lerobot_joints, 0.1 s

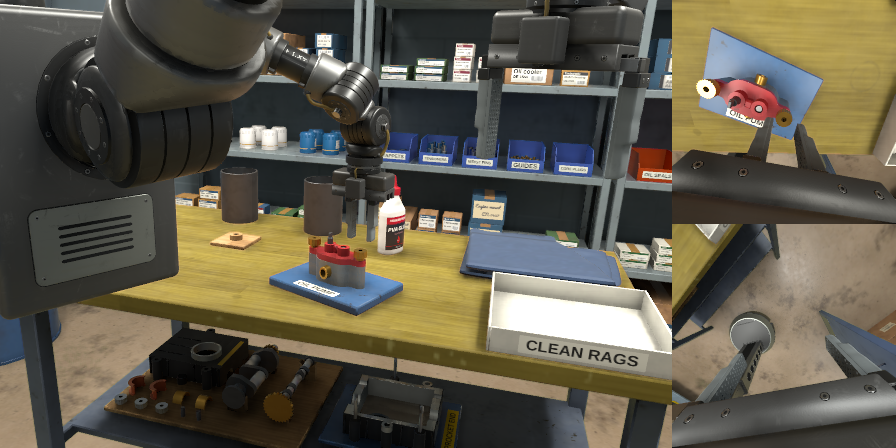R joints 5 135 7 122 -72 43 130, 329 -481 1348, 0 0 -100, 0 -100 0, 110. L joints 109 -15 -139 59 -48 41 -171, 619 -3 1103, 0 0 -100, 29 -96 0, 30. Torso joints 888. Camera -160 -701 1422, 68 67 -28, 71 -71 3
{"right_j1.pos": 4.6, "right_j2.pos": 134.6, "right_j3.pos": 7.1, "right_j4.pos": 121.5, "right_j5.pos": -72.1, "right_j6.pos": 43.2, "right_j7.pos": 129.8, "right_grip.pos": 100, "left_j1.pos": 108.6, "left_j2.pos": -15.0, "left_j3.pos": -139.5, "left_j4.pos": 59.1, "left_j5.pos": -47.6, "left_j6.pos": 41.2, "left_j7.pos": -171.1, "left_grip.pos": 28, "t1.pos": 888.0}

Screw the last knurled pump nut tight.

{"right_j1.pos": 4.5, "right_j2.pos": 134.6, "right_j3.pos": 7.2, "right_j4.pos": 121.5, "right_j5.pos": -72.0, "right_j6.pos": 43.2, "right_j7.pos": 129.8, "right_grip.pos": 100, "left_j1.pos": 109.1, "left_j2.pos": -15.0, "left_j3.pos": -140.0, "left_j4.pos": 59.5, "left_j5.pos": -46.7, "left_j6.pos": 41.7, "left_j7.pos": -173.3, "left_grip.pos": 28, "t1.pos": 887.9}
